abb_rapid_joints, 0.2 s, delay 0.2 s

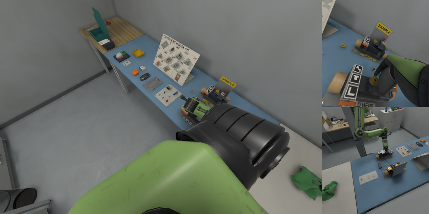R joints -27 40 118 -101 113, 250 -429 132, -1 -3 -100, -12 -99 3, 19, tips 15 23 124, 16 70 126, 7 44 74, -10 40 66. Torso joints 872. Base. Camera 104 -36 809, 40 -26 -88, -54 -84 0
MoveAbsJ [-27.4,40.3,118.5,-101.3,112.6], vmax, fine, tool0;
g_MoveTo 19.1;
Set_thumb [15.0,22.9,124.2];
Set_index [15.6,70.4,125.6];
Set_middle [6.6,43.7,73.8];
Set_ring [-10.1,40.2,66.3];
Set_torso [872.4];
Set_base [0.0,0.0,0.0];

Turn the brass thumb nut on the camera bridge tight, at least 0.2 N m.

g_MoveTo 0.0;
Set_thumb [15.2,29.2,124.3];
Set_index [15.5,62.3,125.3];
Set_middle [6.6,43.7,73.9];
Set_ring [-10.1,40.2,66.4];
